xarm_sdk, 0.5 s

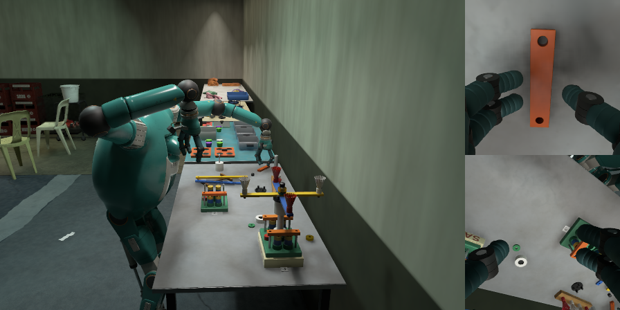R 313 -351 1137, -1 21 -98, -71 69 15, 59, tips 0 -39 145, 12 38 147, -12 38 146. L 543 504 839, 0 1 -100, 86 -51 -1, 34, tips 0 26 144, 12 -25 146, -12 -25 146. Base. Camera 605 -1543 1506, -12 95 -29, 99 13 1
right.set_servo_cartesian([313.2, -350.6, 1137.1, 171.2, 8.1, -135.7])
right.set_gripper_position(400)
right.move_thumb(0.0, -38.6, 145.3)
right.move_index(11.5, 38.0, 146.8)
right.move_middle(-11.5, 37.8, 146.3)
left.set_servo_cartesian([542.5, 504.2, 839.0, -179.6, -0.3, 59.3])
left.set_gripper_position(228)
left.move_thumb(0.0, 26.1, 144.4)
left.move_index(11.5, -24.8, 145.8)
left.move_middle(-11.5, -24.8, 145.8)
base.move(0.0, 0.0, 0.0)

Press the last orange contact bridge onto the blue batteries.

right.set_servo_cartesian([312.9, -350.7, 1137.0, 171.2, 8.1, -135.7])
right.set_gripper_position(402)
right.move_thumb(0.0, -38.7, 145.1)
right.move_index(11.5, 38.9, 146.8)
right.move_middle(-11.5, 38.2, 146.3)
left.set_servo_cartesian([541.4, 502.5, 831.5, -179.7, -0.5, 59.4])
left.set_gripper_position(212)
left.move_thumb(0.0, 23.9, 145.5)
left.move_index(11.5, -23.6, 146.2)
left.move_middle(-11.5, -23.6, 146.2)
base.move(-0.2, 0.0, 0.0)
